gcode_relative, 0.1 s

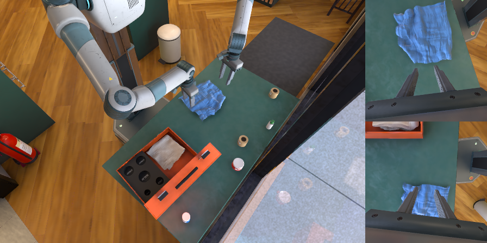R 491 7 114, 2 10 -99, -97 24 0, 50. L 554 256 112, -2 -11 -99, -97 24 0, 50. Base. Camera 920 -534 1103, -33 37 -87, 76 65 -1

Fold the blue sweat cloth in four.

T1 G91 G1 X1.1 Y2.1 Z-4.9 A0.3 B-0.2 C0.5 S42.1
T2 G91 G1 X-1.1 Y-1.2 Z-4.0 A0.0 B0.0 C0.0 S41.8
